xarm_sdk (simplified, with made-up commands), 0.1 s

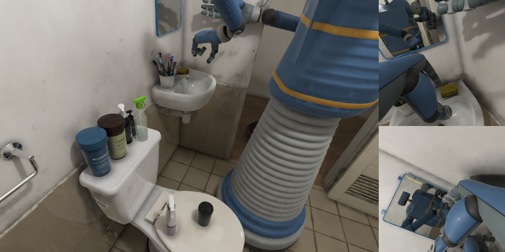R 562 -257 1249, 67 74 11, 75 -66 -8, 154, tips 26 -17 196, 37 167 199, 7 168 200, -22 168 194. L 597 -230 966, 22 -32 -92, -97 6 -25, 44, tips 26 -26 198, 26 -123 200, 11 -70 120, -18 -65 107. Camera 253 954 1330, 25 -77 -59, -93 -36 6
right.set_servo_cartesian([562.3, -257.3, 1248.9, -36.2, -82.3, -95.6])
right.set_gripper_position(850)
right.move_thumb(26.3, -17.3, 196.4)
right.move_index(37.1, 167.0, 198.5)
right.move_middle(7.0, 167.8, 199.6)
right.move_ring(-22.1, 168.4, 193.7)
left.set_servo_cartesian([596.8, -230.2, 966.5, -164.7, -17.2, -97.9])
left.set_gripper_position(246)
left.move_thumb(26.3, -26.3, 197.8)
left.move_index(26.5, -123.0, 199.7)
left.move_middle(11.1, -70.2, 119.6)
left.move_ring(-18.4, -64.6, 106.5)

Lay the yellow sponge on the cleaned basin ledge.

right.set_servo_cartesian([562.6, -257.3, 1248.7, -36.1, -82.3, -95.8])
left.set_servo_cartesian([587.5, -227.2, 970.7, -165.6, -16.8, -98.0])
left.set_gripper_position(243)
left.move_thumb(26.2, -26.2, 197.8)
left.move_index(26.5, -122.9, 199.8)
left.move_middle(11.1, -70.2, 119.7)
left.move_ring(-18.4, -65.0, 106.5)
